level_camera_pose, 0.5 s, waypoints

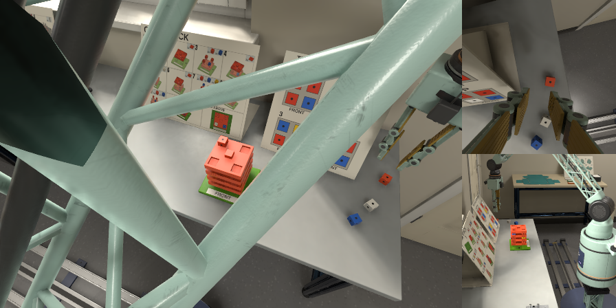R 398 493 339, -2 100 0, 73 1 -68, 37. Camera 619, -3 81 59, 100 4 0
R600623335498600500573501432037

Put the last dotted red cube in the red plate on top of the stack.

R607638334500600500571500430037
